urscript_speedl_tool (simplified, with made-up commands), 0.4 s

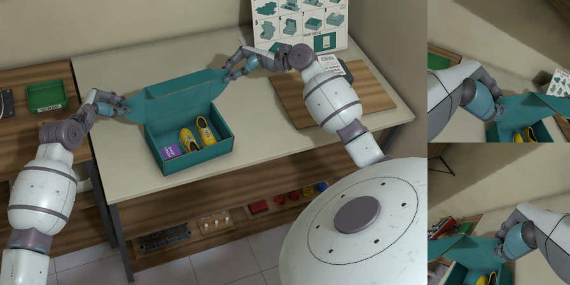R 107 1007 1033, -77 50 -40, -43 5 90, 0, tips 21 46 154, 30 66 156, 5 67 155. L -204 1005 877, 78 50 38, 46 -4 -89, 5, tips 22 -43 153, 30 -67 155, 6 -71 154. Base. Camera 1995, 5 80 60, 100 -7 0

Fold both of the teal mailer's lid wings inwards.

right: speedl(in_tool([0.003, -0.044, 0.012, -0.60, -0.03, 0.36]), a=5)
right: rq_move(255)
right: set_thumb([0.005, 0.029, -0.012])
right: set_index([-0.002, -0.021, -0.009])
right: set_middle([0.002, -0.004, -0.006])
left: speedl(in_tool([0.006, 0.048, 0.016, 0.59, -0.04, -0.36]), a=5)
left: rq_move(254)
left: set_thumb([-0.002, 0.001, 0.000])
left: set_index([0.000, 0.003, -0.001])
left: set_middle([0.000, 0.007, 0.000])
set_base([0.000, 0.000, 0.000])
